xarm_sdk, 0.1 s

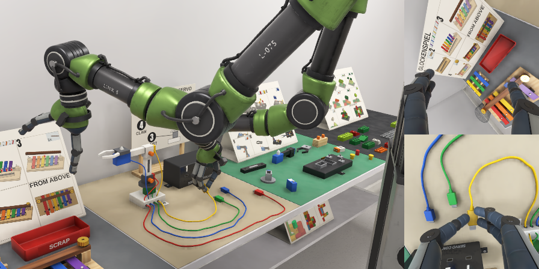R 448 -322 59, 5 -1 -100, 52 85 2, 9, tips 0 -12 143, 12 12 146, -12 16 146. L 715 131 300, 57 -7 -82, -82 -2 -57, 126, tips 0 75 145, 12 -74 147, -12 -74 147. Base. Camera 77 1032 706, 26 -91 -32, -95 -29 5
right.set_servo_cartesian([447.6, -321.7, 58.9, 178.9, 2.5, 148.5])
right.set_gripper_position(60)
right.move_thumb(0.0, -11.9, 143.4)
right.move_index(11.5, 12.5, 146.2)
right.move_middle(-11.5, 15.7, 146.5)
left.set_servo_cartesian([715.2, 130.7, 300.1, -145.0, -4.2, -91.3])
left.set_gripper_position(850)
left.move_thumb(0.0, 75.2, 145.4)
left.move_index(11.5, -74.1, 146.5)
left.move_middle(-11.5, -74.1, 146.5)
base.move(0.0, 0.0, 0.0)

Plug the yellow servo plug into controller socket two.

right.set_servo_cartesian([456.3, -381.5, 62.1, 176.7, 2.2, 151.5])
right.set_gripper_position(0)
right.move_thumb(0.0, 11.2, 130.9)
right.move_index(11.5, -6.4, 137.0)
right.move_middle(-11.5, -6.7, 136.5)
left.set_servo_cartesian([715.5, 130.5, 299.9, -145.1, -4.2, -91.3])
base.move(-0.1, 0.1, 0.0)
